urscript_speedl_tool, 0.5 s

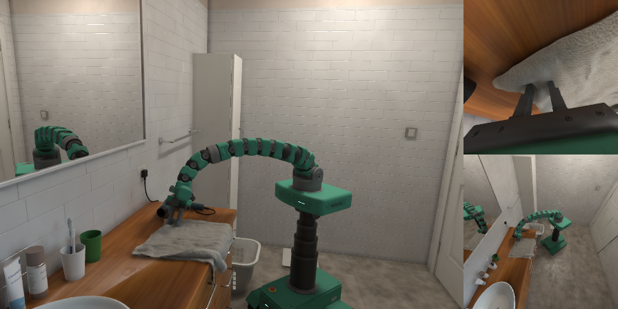R -251 597 1300, -18 90 -39, 92 1 -40, 30. Camera 799, 1 20 98, 100 -3 0

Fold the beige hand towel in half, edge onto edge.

speedl(in_tool([0.002, 0.000, 0.003, 0.00, 0.00, 0.00]), a=5)
rq_move(230)
